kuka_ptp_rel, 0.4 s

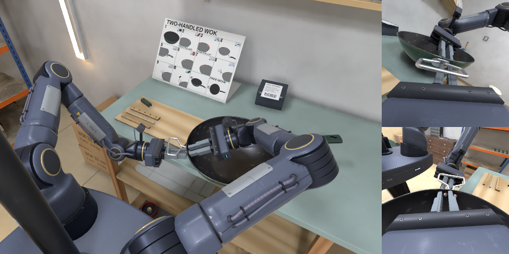R joints 25 63 34 82 9 77 49, 435 -45 85, -52 78 -35, 78 60 18, 14. L joints 36 69 28 124 103 47 -10, 417 -18 67, 43 -90 -1, -87 -41 26, 7. Torso joints 529. Base. Camera -97 -351 746, 64 38 -67, 51 -86 0

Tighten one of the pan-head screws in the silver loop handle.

R: PTP_REL {A1 6.54, A2 5.23, A3 12.53, A4 0.22, A5 -11.31, A6 -0.62, A7 -40.16}
L: GRIP(4.9)
